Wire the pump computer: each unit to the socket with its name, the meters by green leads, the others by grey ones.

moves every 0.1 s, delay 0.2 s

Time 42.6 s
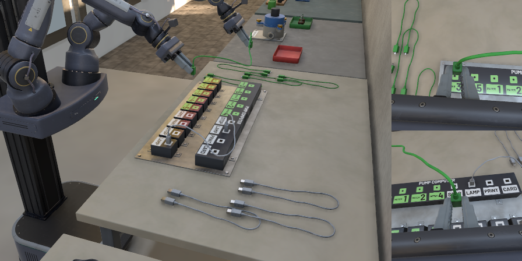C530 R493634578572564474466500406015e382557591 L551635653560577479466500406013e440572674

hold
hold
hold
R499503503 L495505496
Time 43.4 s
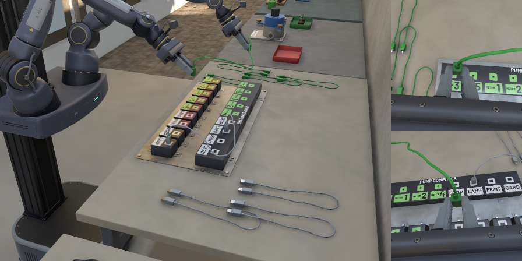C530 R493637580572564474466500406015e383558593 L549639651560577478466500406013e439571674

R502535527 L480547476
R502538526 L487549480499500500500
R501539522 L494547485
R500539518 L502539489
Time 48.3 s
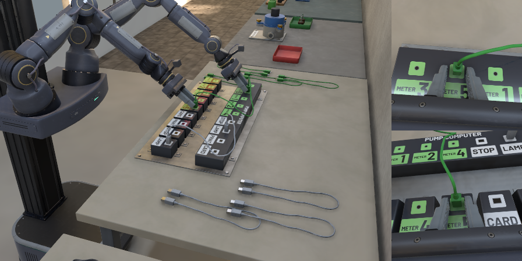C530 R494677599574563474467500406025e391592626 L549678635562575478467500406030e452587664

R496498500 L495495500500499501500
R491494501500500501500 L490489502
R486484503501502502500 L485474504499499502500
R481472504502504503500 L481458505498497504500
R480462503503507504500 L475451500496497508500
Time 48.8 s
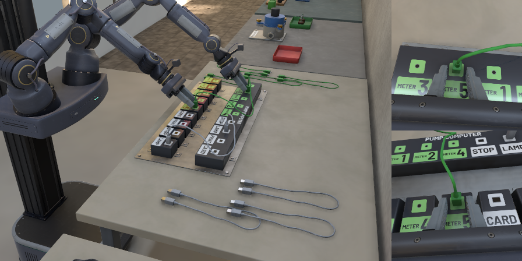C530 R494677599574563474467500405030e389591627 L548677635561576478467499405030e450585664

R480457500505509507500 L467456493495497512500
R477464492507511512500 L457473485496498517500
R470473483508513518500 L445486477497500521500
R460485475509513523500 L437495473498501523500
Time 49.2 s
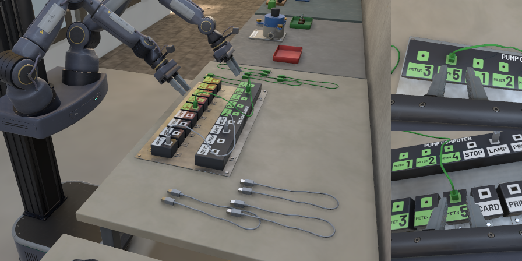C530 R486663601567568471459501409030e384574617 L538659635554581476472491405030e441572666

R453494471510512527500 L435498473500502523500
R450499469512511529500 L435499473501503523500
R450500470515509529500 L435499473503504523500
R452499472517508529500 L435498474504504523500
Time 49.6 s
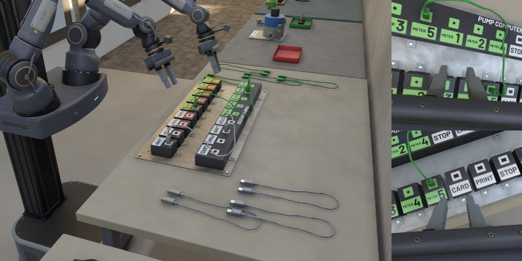C530 R471655592538588471444497417030e385559594 L514655625528592474476480405030e433564664

R452498473519507529500 L433497474506505524500
R455497476520505527500 L434497475508506523500
R457496478521504526500 L434497475510508522500
R459496479523503526500 L434496476512509521500
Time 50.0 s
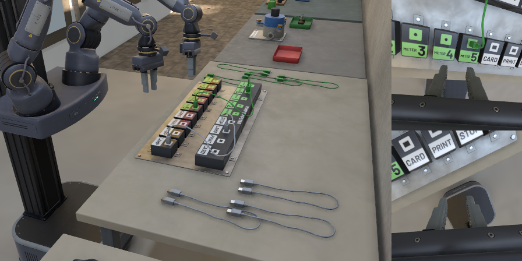C530 R451654580496599491437490423030e388556572 L488654615495597478478477405030e429560660

R460495479525503525500 L434496477514510521500
R463495481525503522500 L437496478516511520500
R467494483523503520500 L439495479518512518500
R474495487519502516500 L448495483516511514500
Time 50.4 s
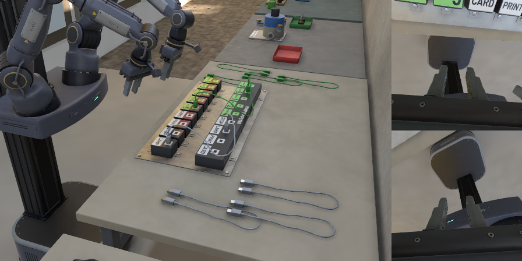C530 R435652571461590522437492423030e391558554 L462653605465594496472485405030e428561651

R482496491514501510500 L463496489512508509500
R490498497507500505500 L481498495506504505500
R495499499503500503500 L492499499502502503500
hold
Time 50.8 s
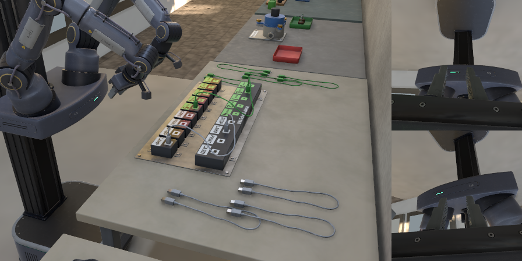C530 R424650565444569546436499423030e394563544 L441651597448583522460499408030e428564638

L499500501500500500500
R500499501 L499500500
hold
B501502500
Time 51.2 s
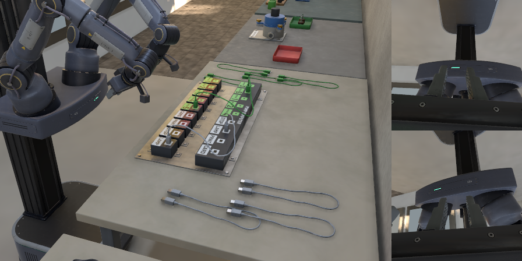C530 R423650565443567548436500423030e394564543 L439651597446581524458500409030e428564636

B503508500
B505516500
B507524500
B510532501
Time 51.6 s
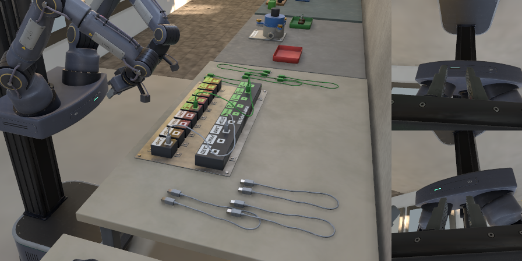C530 R424650565443567548436500423030e395564544 L440651597447581524458500409030e429564637

B513540501
B515547500
B517554500
B518558500
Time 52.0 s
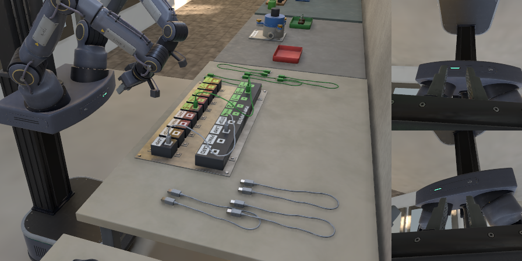C530 R432650576443567548436500423030e403564554 L448651608447581524459500409030e437564647

B520563501
B521566501
B522568501
B522570500
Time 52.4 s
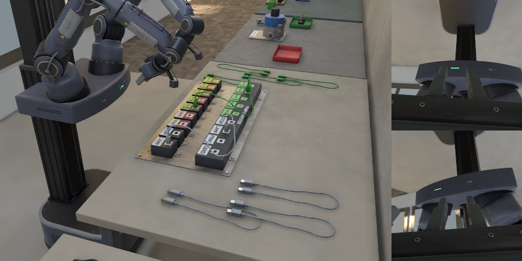C530 R447650596443567547436500423030e418564574 L463651628447581524459500409030e452564667

B523572500
B522570501
B522570501
B521568501
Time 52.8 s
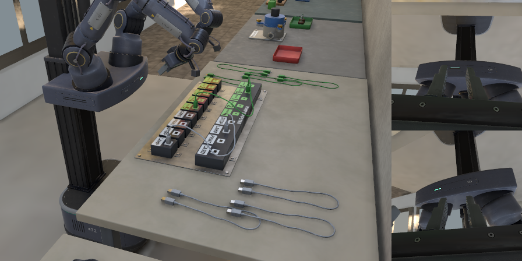C530 R463650617442567547436500423030e436564598 L479651649447581524459500409030e470564691

B520563500
B519560500
B517554500
B515550501
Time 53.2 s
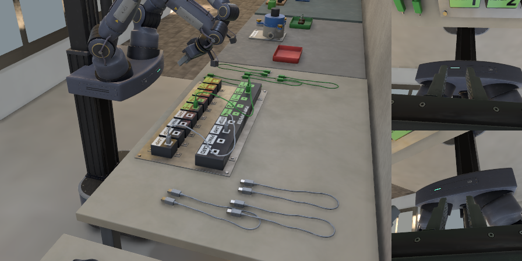C530 R483650644442567547436500423030e454564622 L499651676447581524459500409030e488564715

B513542501
B511534501
B509526500
B506519500
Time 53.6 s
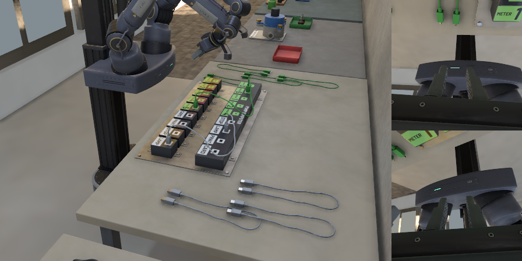C530 R496650662442567547437499423030e467564639 L512651694446581524459500409030e501564733

B503511500
hold
hold
hold
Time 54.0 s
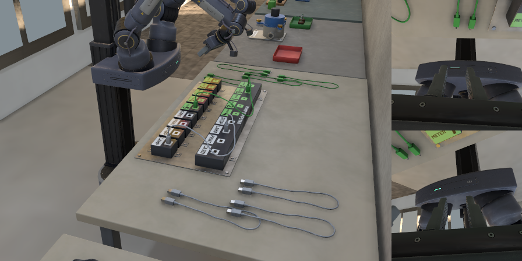C530 R502650669442567547437499423030e473564647 L518651701446581524459500409030e506564740

hold
hold
hold
hold
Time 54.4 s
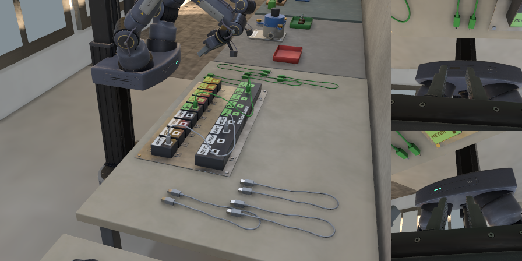C530 R502650669442567547437500423030e473564647 L518651701447581524459500409030e506564740

L498507501501500501500
L498517502501500503500
L497532503502500506500
L496543504504500508500
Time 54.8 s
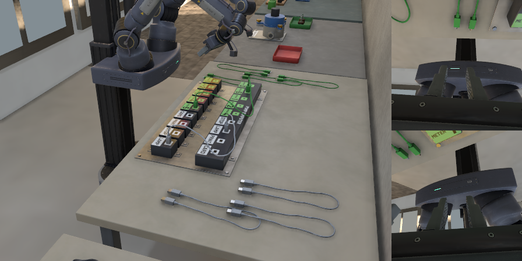C530 R502650669442567547437500423030e473564647 L517653701446580524459500409030e506565740

L495549505504500508500
L495549505504500508500
L496536504503500506500
L497525502502500504500
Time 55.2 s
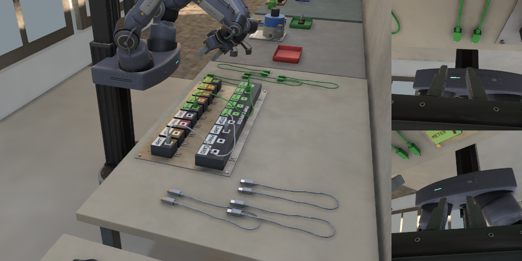C530 R502650669442567547437500423030e473564647 L516671703437573528459500409030e514575733

L499511501
hold
L499500501500500500500
L499499501
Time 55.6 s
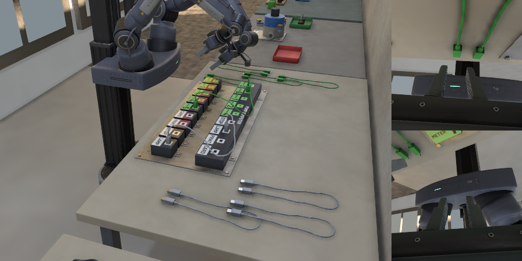C530 R502650669442567547437500423030e473564647 L515680703433568530459500409030e519584729

hold
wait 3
L500500502
hold
hold
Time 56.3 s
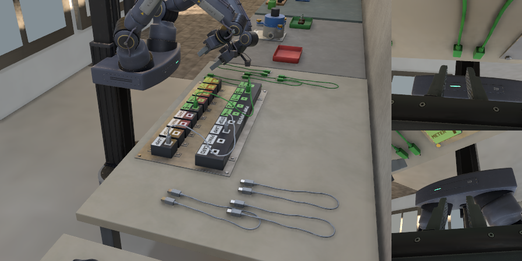C530 R502650669442567547437500423030e473564647 L515680703433568530459500409030e519584730

hold
L495506502502500504500
L492513503504501508500
L492518504504501509500
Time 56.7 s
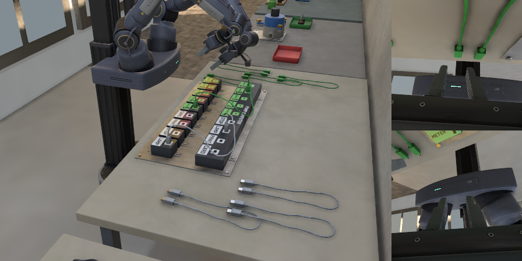C530 R502650669442567547437500423030e473564647 L515680704433568530459500409030e519584730

L494518503503501507500
L495515503502500505500
L498510501
L499505500
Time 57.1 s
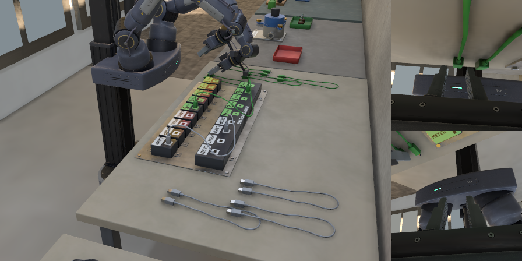C530 R502650669442567547437500423030e473564647 L513687705426558534458500409030e523594726

L499502500500500499470
hold
hold
hold
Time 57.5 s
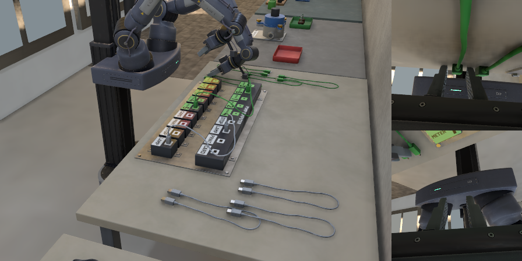C530 R502650669442567547437500423030e473564647 L512689705426557534458500409030e524597725

hold
hold
L500499501
R500501502 L504492502499500498500
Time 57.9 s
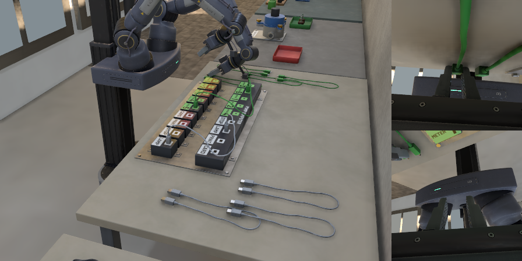C530 R502650669442567547437500423030e473564647 L512689705426558534458500409015e524597725

R501505505500499500500 L511484503497500495500
R504515514500496500500 L524474505495499489500
R508526524500493499500 L538468508493498484500
R512536533499490499500 L552469511491498480500
R513542538499489499500 L561475512491498478500
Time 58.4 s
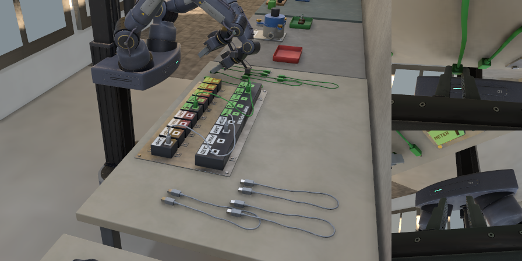C530 R503653671441567546438500421030e475565648 L517684706430564532459500409015e522590729

R513543539499489499500 L566481513491498477500
R513541536500490499500 L568484513490498477500
R510533528500492499500 L568485513490498477500
R506520517500495499500 L561486512491499479500
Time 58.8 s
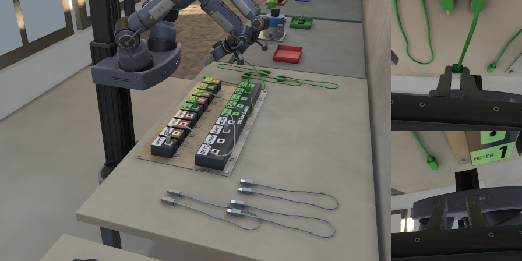C530 R508669686435567536451499413030e488576657 L542673711452585520462501408015e519578739

R502509508 L547488509493499483500
R500503503500499499500 L531492506496499488500
L514496502
L504498500499500498500
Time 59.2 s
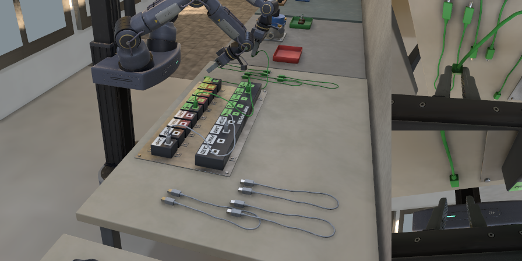C530 R511679694433568530459500409030e495585664 L567667716479597508464500407015e519574747

hold
R499499500
hold
hold
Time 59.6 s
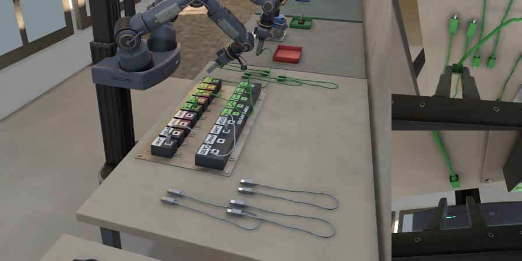C530 R511680694433568530459500409030e495585664 L571666717484599506464500407015e519574748

hold
L498500499
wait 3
R496506502502498504500
R493513503503495508500
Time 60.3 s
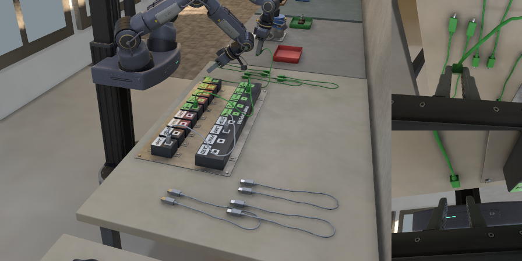C530 R511680694433568530459500409030e495585664 L571667716484599506464500407015e519574748

R491519504504495509500
R493519503503496507500
R495515501502498504500
R498510500501499502500
